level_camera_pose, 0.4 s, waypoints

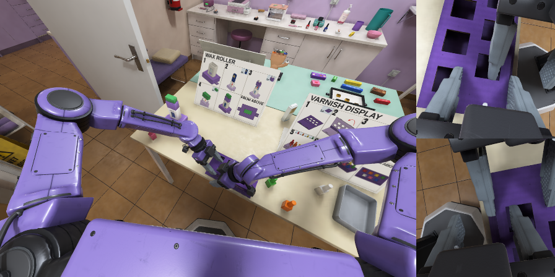R 38 597 222, -46 86 22, 49 5 87, 60. L 36 599 272, 55 77 -33, -49 -2 -87, 58. Base. Head 7 55. Camera 1438, 0 82 58, 100 0 0
R510649306454586522549505587060 L509650318555577467451498413058 B500500500 E500500

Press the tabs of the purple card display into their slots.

R510651306454586521550505587060 L509650318557576470451503413054
